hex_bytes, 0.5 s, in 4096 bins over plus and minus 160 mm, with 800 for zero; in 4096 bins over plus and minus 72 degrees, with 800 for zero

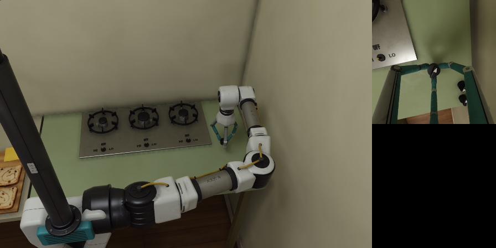R 208 1172 970, 6 100 3, 84 -4 -54, 28, tips 0 -20 198, 17 9 199, -19 11 199. Base. Camera 1227, 2 74 67, 100 -3 0

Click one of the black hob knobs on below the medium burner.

68E24C76482681D562ED08008008007F380E800800800800800800800
